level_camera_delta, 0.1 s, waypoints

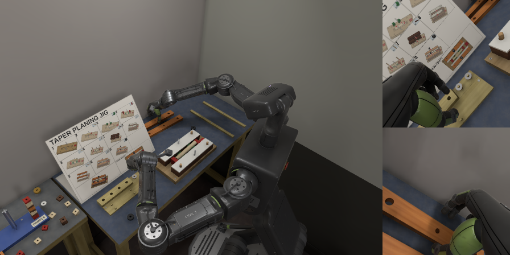R -125 1161 1301, 0 100 0, -70 0 72, 53, tips 15 13 124, 24 81 126, 6 81 126, -10 40 66, -21 39 60. L -142 1066 832, 0 100 1, 52 1 -86, 17, tips 15 -25 124, 15 -68 125, 6 -44 75, -10 -40 66, -22 -39 60. Base. Camera 1204, 5 68 73, 100 -7 0

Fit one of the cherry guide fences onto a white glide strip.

R500526500500500499485t500507500i500491500m500491500r500500499l500500499 L500501500500500500501t500500500i500499500m500500501r500500500l500500500 B500500500
